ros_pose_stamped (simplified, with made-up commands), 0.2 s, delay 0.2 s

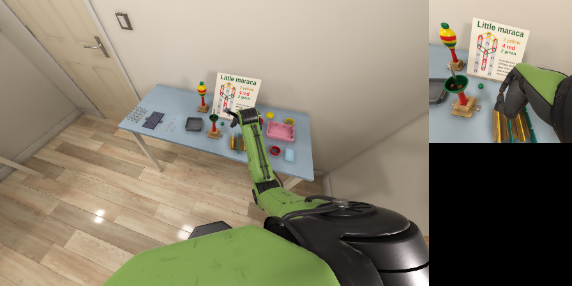R 616 -222 145, 23 29 -93, 77 -63 0, 0, tips 17 35 106, 19 57 108, 7 43 68, -10 41 60. Base. Head -12 55. Camera 121 -15 713, 56 -12 -82, -21 -98 0
pose: {position: {x: 0.6161, y: -0.2216, z: 0.1447}, orientation: {x: -0.887, y: -0.420, z: -0.171, w: 0.082}}
gripper: {position: 0.0004}
thumb: {thumb_x: 0.0173, thumb_y: 0.0347, thumb_z: 0.1059}
index: {index_x: 0.0185, index_y: 0.0566, index_z: 0.1082}
middle: {middle_x: 0.0068, middle_y: 0.0435, middle_z: 0.0678}
ring: {ring_x: -0.0099, ring_y: 0.0413, ring_z: 0.0602}
base: {forward: 0.0000, left: 0.0000, turn_left: 0.000}
head: {pan: -0.210, tilt: 0.959}

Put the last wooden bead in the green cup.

pose: {position: {x: 0.6576, y: -0.1603, z: 0.1501}, orientation: {x: -0.855, y: -0.474, z: -0.185, w: 0.101}}
gripper: {position: 0.0000}
thumb: {thumb_x: 0.0174, thumb_y: 0.0368, thumb_z: 0.1049}
index: {index_x: 0.0195, index_y: 0.0538, index_z: 0.1066}
middle: {middle_x: 0.0067, middle_y: 0.0435, middle_z: 0.0685}
ring: {ring_x: -0.0099, ring_y: 0.0411, ring_z: 0.0595}
